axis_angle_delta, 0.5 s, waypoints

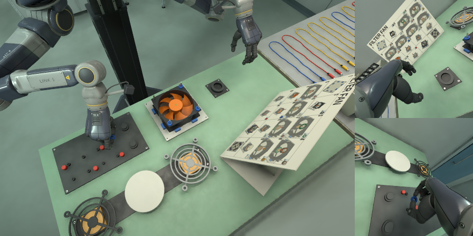R 460 -224 73, 0 0 -100, 86 -51 0, 6, tips 18 32 106, 18 61 108, 7 45 65, -10 41 58, -21 41 52. L 423 349 146, 1 0 -100, -100 0 -1, 62, tips 15 -8 124, 23 -85 125, 6 -85 125, -10 -40 66, -22 -39 60. Base. Camera 785 -153 680, -40 24 -88, 51 86 0

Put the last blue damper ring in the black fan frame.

right position: -2.8 7.0 2.8; rotation: 0.03 0.00 1.00 14.0; gripper: 0.0; thumb: 0.0 0.3 -0.1; index: 0.0 -0.4 -0.1; middle: 0.0 0.0 0.0; ring: 0.0 0.0 0.0; little: 0.1 0.0 0.0
left position: 0.0 0.0 0.0; rotation: 0.38 -0.26 -0.89 0.1; thumb: 0.0 0.0 0.0; index: 0.0 0.0 0.0; middle: 0.0 0.0 0.0; ring: 0.0 0.0 0.0; little: 0.0 0.0 -0.1
base: 0.0 0.0 0.0
